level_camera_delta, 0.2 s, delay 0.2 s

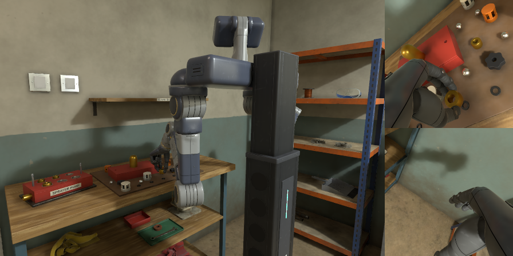R 532 285 1444, 0 100 0, -67 0 74, 96, tips 15 -12 123, 21 106 124, 4 106 125, -13 107 122, -28 104 102. L -147 342 1051, 0 100 0, 72 0 -70, 23, tips 15 -27 124, 24 -65 126, 6 -64 125, -10 -40 60, -21 -39 55. Base. Camera 398, 0 13 99, 100 0 0

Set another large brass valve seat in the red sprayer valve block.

R500500500500500500500 L410472465500485500485t502485496i499508498m500507498r500499497l500500499 B500500500
